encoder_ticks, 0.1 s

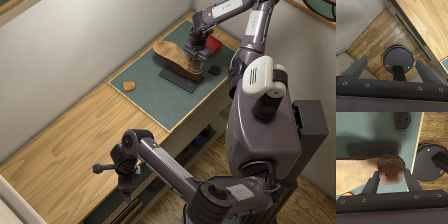R joints 28 131 -65 125 -47 13 44, 211 -514 172, 0 0 -100, -82 57 0, 55. L joints 139 26 -127 98 -72 41 154, 490 148 360, 0 0 -100, 0 -100 0, 110. Torso joints 776. Base. Camera 386 670 1669, -2 -52 -85, -100 2 1
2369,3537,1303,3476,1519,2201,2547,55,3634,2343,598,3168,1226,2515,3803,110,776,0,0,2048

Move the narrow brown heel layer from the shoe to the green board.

2375,3556,1314,3484,1509,2218,2548,44,3635,2343,598,3168,1226,2514,3803,110,776,0,0,2048
